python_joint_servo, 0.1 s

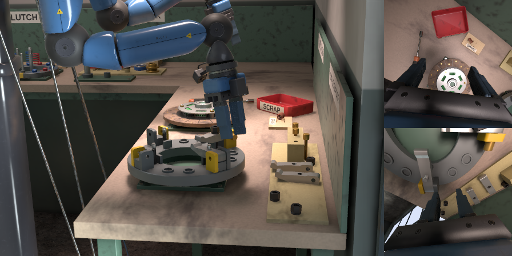R joints 2 -4 104 -10 -92 45, 438 -268 126, 13 -18 -97, 75 67 -2, 36. L joints 17 10 108 6 -100 172, 534 334 245, 33 -1 -94, 13 -99 5, 94. Torso joints 845. Base. Camera 222 -1558 511, 9 96 -28, 99 -10 -2
right.servo_j([0.039, -0.075, 1.820, -0.174, -1.602, 0.783])
right.gripper.move(0.036)
left.servo_j([0.305, 0.182, 1.879, 0.109, -1.744, 3.010])
left.gripper.move(0.094)
torso.move(0.845)
base.move(0.000, 0.000, 0.000)

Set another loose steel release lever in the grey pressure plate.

right.servo_j([0.087, 0.067, 1.623, -0.113, -1.569, 0.615])
left.servo_j([0.306, 0.180, 1.882, 0.109, -1.745, 3.009])
